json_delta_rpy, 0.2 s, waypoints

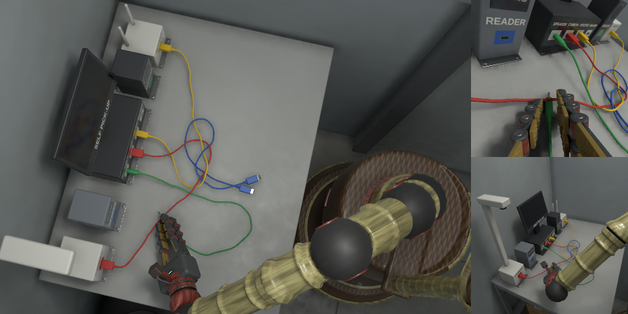R 594 259 26, 53 -65 -54, -49 -76 44, 21. Camera 393 317 1491, 6 -19 -98, -94 -33 0

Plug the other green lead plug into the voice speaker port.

{"arm": {"position": {"x": -0.9, "y": 0.0, "z": 0.3}, "rotation": {"roll": 0.0, "pitch": 0.2, "yaw": 0.0}}}
